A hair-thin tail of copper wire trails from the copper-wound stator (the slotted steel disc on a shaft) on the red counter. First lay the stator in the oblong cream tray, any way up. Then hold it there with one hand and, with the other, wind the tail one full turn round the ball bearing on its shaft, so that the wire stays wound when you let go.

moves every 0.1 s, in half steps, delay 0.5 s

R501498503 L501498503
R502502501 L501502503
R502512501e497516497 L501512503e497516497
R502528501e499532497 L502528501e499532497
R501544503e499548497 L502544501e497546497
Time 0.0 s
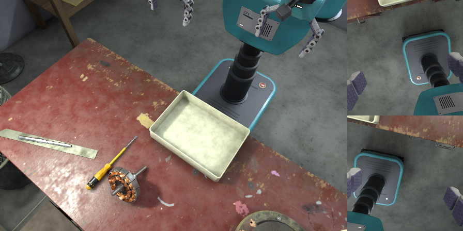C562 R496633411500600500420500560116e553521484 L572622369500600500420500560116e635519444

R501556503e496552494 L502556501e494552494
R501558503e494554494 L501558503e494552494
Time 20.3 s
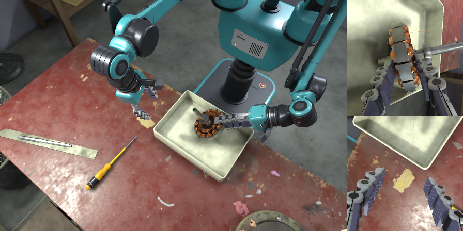C562 R479666346526596513472520406056e520611428 L543689341421559517442419512031e614576386

R499510502474466485500
R499510504474466485500
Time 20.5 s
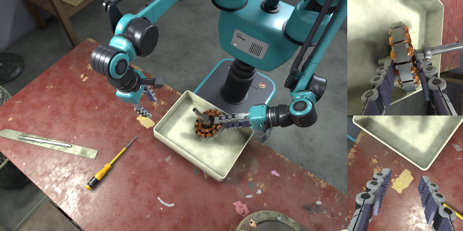C562 R479667346527596510478516404044e520606430 L543689341421559517442419512031e614576386

R501510504473468487500
R501510504473468487500
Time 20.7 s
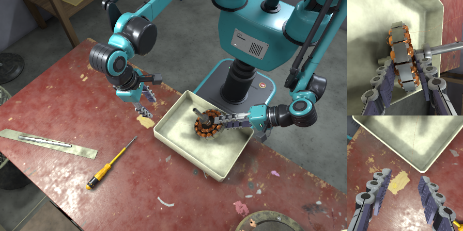C562 R479668346530595506487510401044e520603431 L543689341421559517442419512031e614576386

R501512504473468487500
R501512503474466485480
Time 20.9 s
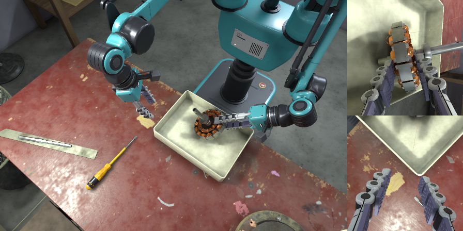C562 R479669346533595503495505400044e519602432 L543689341421559517442419512031e614576386

R504512501475466485500
R504514501475466485500
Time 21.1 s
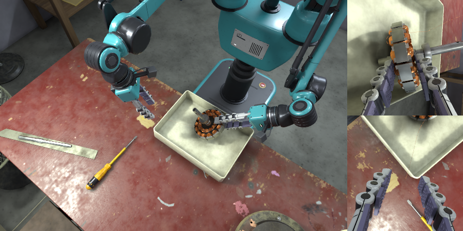C562 R479670346538593498508494400044e518601434 L543689341421559517442419512031e614576386

R508514503475468487500
R510516501475470487500
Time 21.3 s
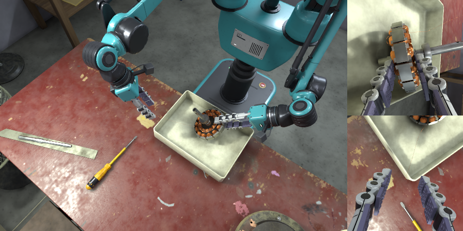C562 R479671346541591495515488402044e517601435 L543689341421559517442419512031e614576386

R513514500480474489500
R513510500484480490500
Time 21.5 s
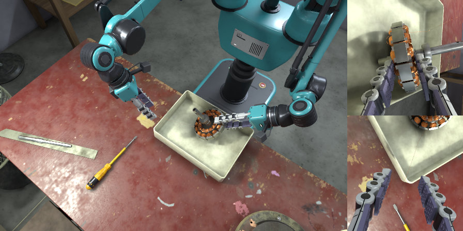C562 R479673346547588492527477406037e515603435 L543689341421559517442419512031e614576386

R508506501
hold
